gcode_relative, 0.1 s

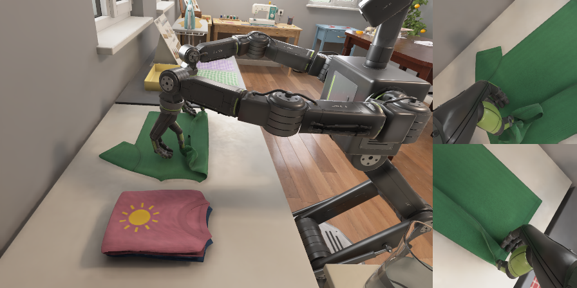R 563 -201 32, -62 0 -79, 79 0 -62, 25, tips 15 26 125, 21 67 126, 4 66 125, -13 67 122, -28 71 110. L 626 101 37, -47 1 -89, -89 0 47, 25, tips 15 -26 124, 21 -66 125, 4 -66 126, -13 -65 122, -29 -68 110. Base. Camera 558 815 495, -7 -85 -52, -100 4 7

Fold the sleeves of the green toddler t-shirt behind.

T1 G91 G1 X1.0 Y0.5 Z0.9 A0.2 B-1.7 C0.0 S32.3
T2 G91 G1 X1.1 Y-0.1 Z1.1 A0.0 B-0.7 C0.0 S32.4
T2 M100 (little) 0.6 -1.9 -0.4
